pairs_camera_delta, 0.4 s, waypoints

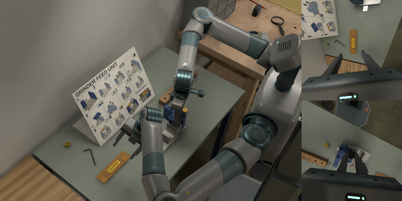R 125 81 1728, -4 65 76, -37 70 -62, 24. L -109 202 1536, -43 55 72, 79 61 1, 77. Camera 1487, 4 -65 -76

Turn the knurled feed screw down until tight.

R: position x=+1 y=+0 z=+0 rotation rx=-2.0 ry=+33.7 rz=+39.1 grip=-24 | L: position x=+0 y=+0 z=+0
